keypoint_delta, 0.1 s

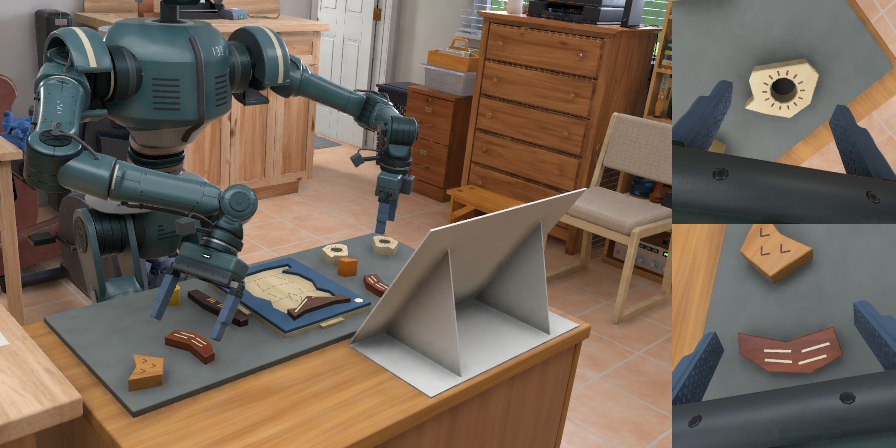R -199 567 1037, -30 78 -55, -88 0 48, 109. L 149 552 1529, -6 100 2, 30 0 95, 82. Base. Camera 633, 2 35 94, 100 -7 0

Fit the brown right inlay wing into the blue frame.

R502506499500500499500500500 L500500500
